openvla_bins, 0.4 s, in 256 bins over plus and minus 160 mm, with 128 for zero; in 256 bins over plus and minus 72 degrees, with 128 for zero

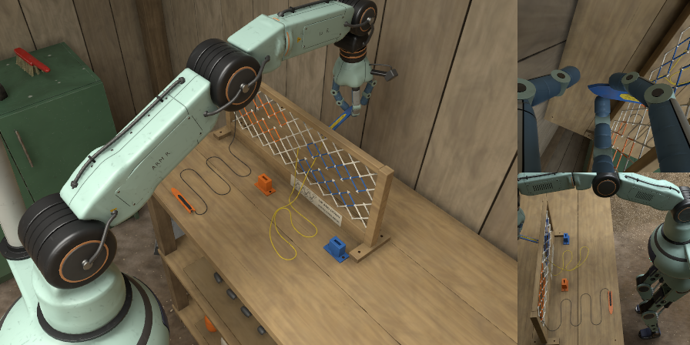R 233 -163 1156, 14 67 73, -83 48 -28, 30, tips 0 -36 147, 15 7 148, -15 7 148. Base. Camera 1742, -1 -74 -68

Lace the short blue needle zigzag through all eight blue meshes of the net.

122 142 138 125 125 131 27 128 128 128 128 128 128 128 128 128 128 128 128
